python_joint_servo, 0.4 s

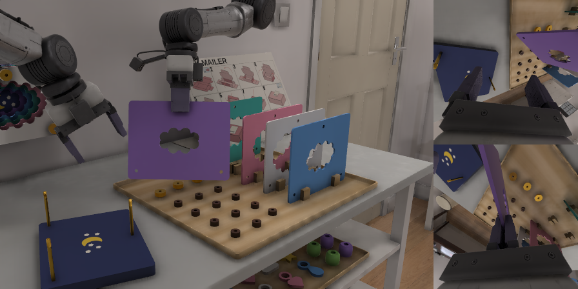R joints 15 28 -95 117 21 -74 56, 85 -21 205, -15 24 -96, 57 -77 -28, 4. L joints 12 52 -86 113 38 -43 41, 125 172 166, -18 -40 -90, -39 -81 44, 82. Torso joints 688. Base. Camera -508 675 400, 55 -78 -29, -81 -58 0
right.servo_j([0.260, 0.497, -1.655, 2.050, 0.362, -1.288, 0.980])
right.gripper.move(0.004)
left.servo_j([0.212, 0.908, -1.502, 1.974, 0.670, -0.751, 0.714])
left.gripper.move(0.082)
torso.move(0.688)
base.move(0.000, 0.000, 0.000)

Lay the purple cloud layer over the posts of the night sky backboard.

right.servo_j([0.075, 0.607, -1.485, 2.057, 0.280, -0.962, 1.220])
right.gripper.move(0.000)
left.servo_j([0.239, 0.838, -1.506, 1.936, 0.801, -0.704, 0.664])
